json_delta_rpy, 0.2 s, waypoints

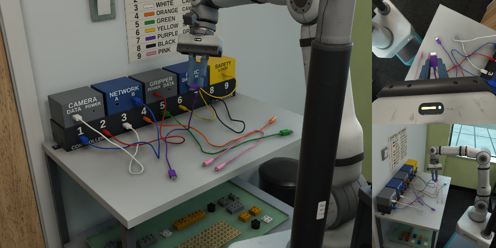R 434 177 225, -33 26 -91, 61 80 1, 17. Camera -541 491 574, 87 -26 -42, -29 -96 -2

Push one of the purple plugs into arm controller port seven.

{"arm": {"position": {"x": 15.2, "y": -17.5, "z": 11.8}, "rotation": {"roll": 0.0, "pitch": 0.1, "yaw": -10.0}, "grip": 0.00}}
